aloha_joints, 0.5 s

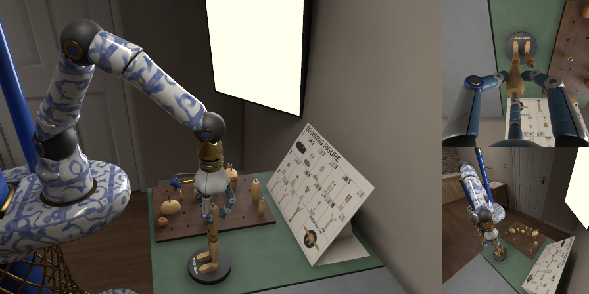R joints 42 28 15 105 -10 49 -82, 453 -223 222, 0 0 -100, 49 87 0, 27, tips 0 -21 146, 18 10 146, -19 11 146. Torso joints 588. Base. Camera 332 -933 828, 18 85 -49, 98 -21 -2
[0.728, 0.487, 0.270, 1.825, -0.169, 0.850, -1.430, 0.19, 0.000, -0.021, 0.146, 0.018, 0.010, 0.146, -0.019, 0.011, 0.146, 0.588, 0.000, 0.000, 0.000]

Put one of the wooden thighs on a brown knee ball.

[0.724, 0.503, 0.266, 1.835, -0.176, 0.825, -1.424, 0.08, 0.000, -0.011, 0.142, 0.004, 0.002, 0.139, -0.006, 0.003, 0.140, 0.588, 0.000, 0.000, 0.000]
